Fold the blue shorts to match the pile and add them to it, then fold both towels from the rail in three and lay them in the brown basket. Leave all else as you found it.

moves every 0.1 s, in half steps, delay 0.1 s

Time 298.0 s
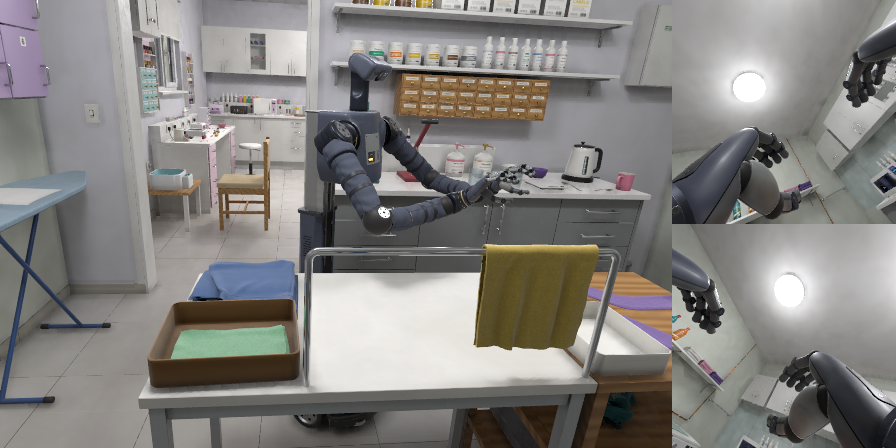C519 R652582581584510447511401500047t515516624i521577626m504578625r488578622l473580609e538605563 L680583613567510426498599511046t515484624i521423625m504423625r487422622l473420609e618605729

B540497494
B529497497
B516497498
B506498498
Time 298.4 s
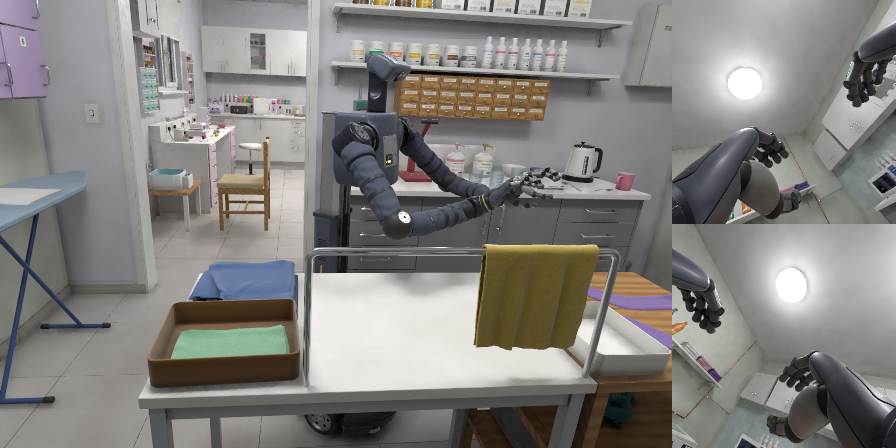C519 R664583570584510446511401500047t515516624i521577626m504578625r488578622l473580609e552605553 L693583602566510425498599511046t515484624i521423625m504423625r487422622l473420609e635605718

B503498493
B505497481
B508497469
R502504492 L502504492 B512497459
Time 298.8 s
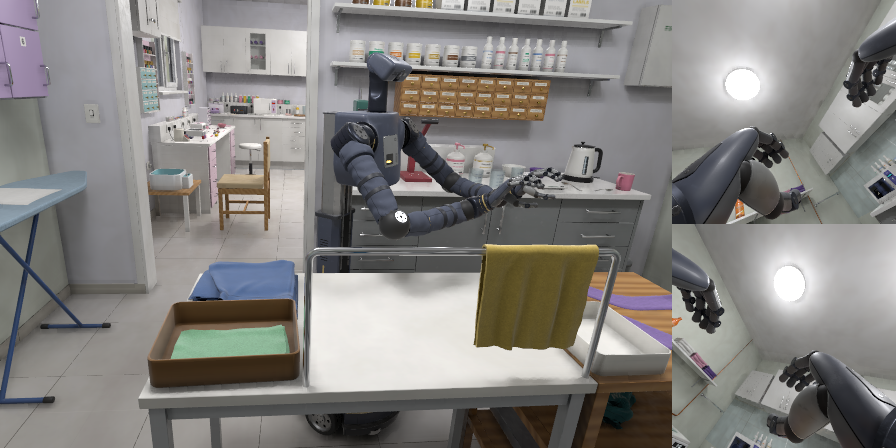C519 R661582564581509442511401499047t515516624i521577626m504578625r488578622l473580609e550605551 L691582595562509422499599511046t515484624i521423625m504423625r487422622l473420609e639605713

B515497450
L497500495 B517497442
B518497436
R499500498 B520496431
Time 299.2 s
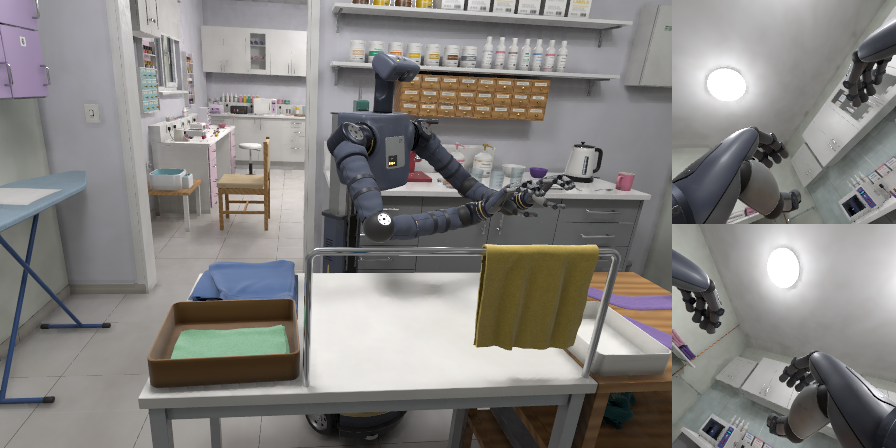C519 R648582539570510429511401497047t515516624i521577626m504578625r488578622l473580609e537605546 L682582563548510413501599511046t515484624i521423625m504423625r487422622l473420609e651605691

R499500498 B521496428
L499500498 B521496429
B520496431
B520497433
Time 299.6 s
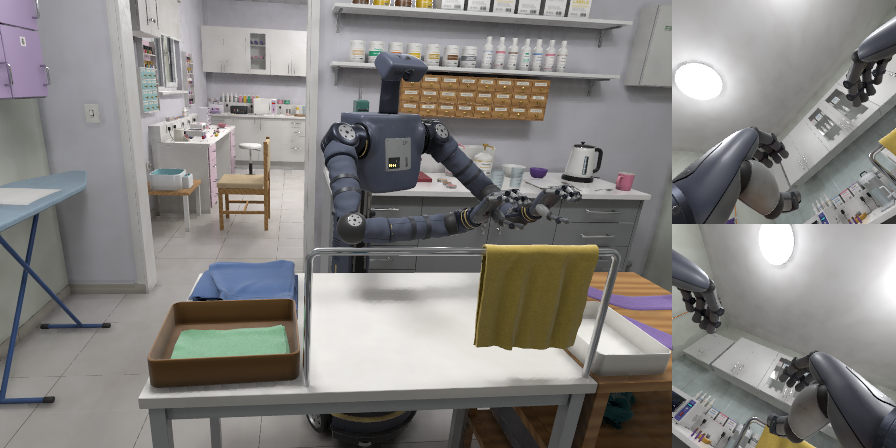C519 R627582512554510416510401495047t515516624i521577626m504578625r488578622l473580609e517605542 L665582529529510405503599511046t515484624i521423625m504423625r487422622l473420609e662605657

B518497438
B517497443
B515497450
B512497460
